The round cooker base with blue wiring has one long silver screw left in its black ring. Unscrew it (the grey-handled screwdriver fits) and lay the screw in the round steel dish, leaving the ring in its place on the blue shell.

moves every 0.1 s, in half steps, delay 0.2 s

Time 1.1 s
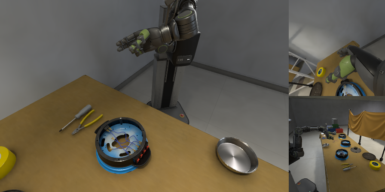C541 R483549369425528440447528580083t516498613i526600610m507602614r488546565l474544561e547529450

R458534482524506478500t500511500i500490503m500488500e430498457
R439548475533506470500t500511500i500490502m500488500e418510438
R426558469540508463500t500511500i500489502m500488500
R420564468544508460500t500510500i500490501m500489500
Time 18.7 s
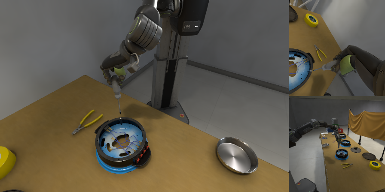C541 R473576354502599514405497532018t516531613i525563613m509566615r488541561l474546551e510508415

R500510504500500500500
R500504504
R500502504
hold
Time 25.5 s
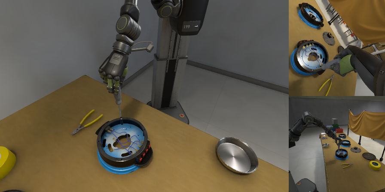C541 R474582353484599501467496406017t521533612i525566613m508566614r488541561l474546551e495490437

R503514505
R503512505
R502512503
hold
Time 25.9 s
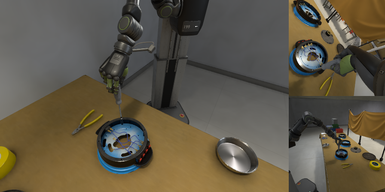C541 R474582353485599503463497407017t520532613i525566613m508566614r488541561l474546551e496490437

hold
R502506503502512499500
R501502502502520499500
R501496502503518501500
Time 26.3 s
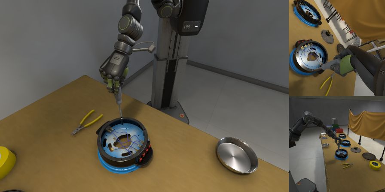C541 R474582353485599503463497407017t520532613i525566613m508566614r488541561l474546551e496490437

R501490502
hold
R502490503
hold
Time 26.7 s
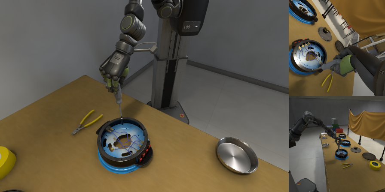C541 R474581353485599506454498411018t519532613i525565613m509566614r488541561l474546551e497489436

hold
hold
hold
R501498502
R498498501500524500500
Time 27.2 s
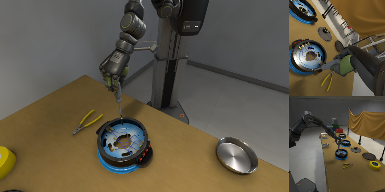C541 R474581353485599506454498411018t519532613i525565613m509566614r488541561l474546551e497489437

R497498499500568500500e549506457
R496498498498604501500
R499498498498618501500
R498500501500620500500
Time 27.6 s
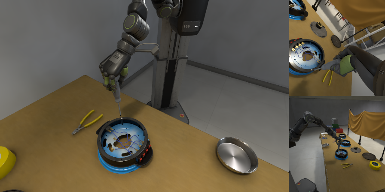C541 R473581354487599508439499421018t519532613i525565613m509566614r488541561l474546551e501489434

R496500505500620500500
R497500507502604499500
R500500507502576499500
R502498506500548500500
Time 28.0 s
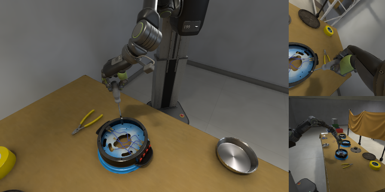C541 R473581353497599515400498490018t519532613i525565613m509566614r488541561l474546551e509500420

R500498504501528502500
R500496504500514500500
hold
hold
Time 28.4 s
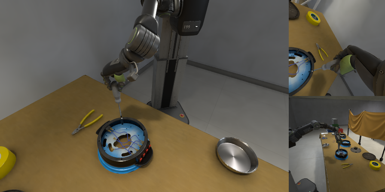C541 R473581354503599516405498531018t519532613i525565613m509566614r488541561l474546551e510511414

hold
R508496502498500504500
R515494502497500507500e519490500
hold
hold
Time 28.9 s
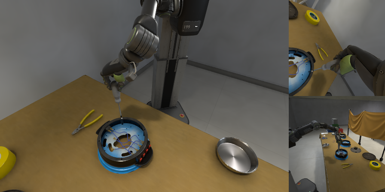C541 R473581354503599515405498532018t519532613i525565613m509566614r488541561l474546551e510511414

hold
hold
hold
hold
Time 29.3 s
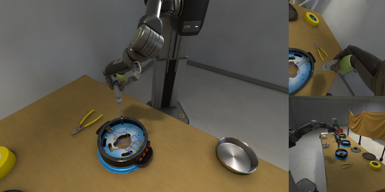C541 R474580354501599514405496532018t519532613i525565613m509566614r488541561l474546551e513510414

R504498502
R504498502
hold
hold
hold
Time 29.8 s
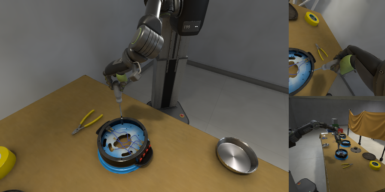C541 R474581354501599514405496532018t519532613i525565613m509566614r488541561l474546551e513510414

R503500501
hold
R504502502
R502502503
R500504504
R499504506
